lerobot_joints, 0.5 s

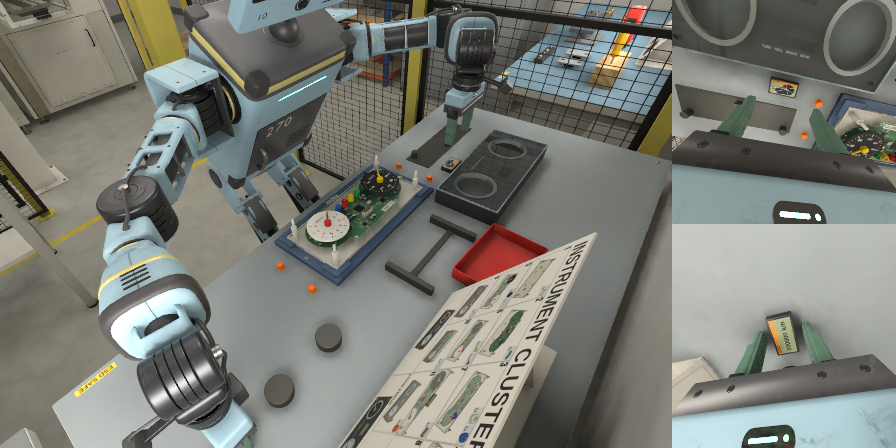R joints 119 54 -87 40 -92 89 -104, 587 -604 2, 0 1 -100, -100 0 0, 50. L joints 127 43 -84 103 97 -99 61, 510 206 96, 0 -1 -100, 1 -100 1, 76. Torso joints 344. Base. Camera 848 -611 596, -51 51 -69, 75 65 -6
{"right_j1.pos": 118.6, "right_j2.pos": 53.9, "right_j3.pos": -86.5, "right_j4.pos": 40.2, "right_j5.pos": -91.6, "right_j6.pos": 89.4, "right_j7.pos": -103.9, "right_grip.pos": 45, "left_j1.pos": 127.3, "left_j2.pos": 43.1, "left_j3.pos": -83.9, "left_j4.pos": 103.1, "left_j5.pos": 96.8, "left_j6.pos": -98.6, "left_j7.pos": 61.4, "left_grip.pos": 69, "t1.pos": 343.6, "forward.pos": 0.0, "left.pos": 0.0, "turn_left.pos": 0.0}

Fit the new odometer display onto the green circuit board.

{"right_j1.pos": 118.6, "right_j2.pos": 53.9, "right_j3.pos": -86.5, "right_j4.pos": 40.2, "right_j5.pos": -91.5, "right_j6.pos": 89.4, "right_j7.pos": -103.9, "right_grip.pos": 1, "left_j1.pos": 127.2, "left_j2.pos": 43.1, "left_j3.pos": -83.9, "left_j4.pos": 103.1, "left_j5.pos": 96.8, "left_j6.pos": -98.6, "left_j7.pos": 61.4, "left_grip.pos": 69, "t1.pos": 343.6, "forward.pos": 0.0, "left.pos": 0.0, "turn_left.pos": 0.0}
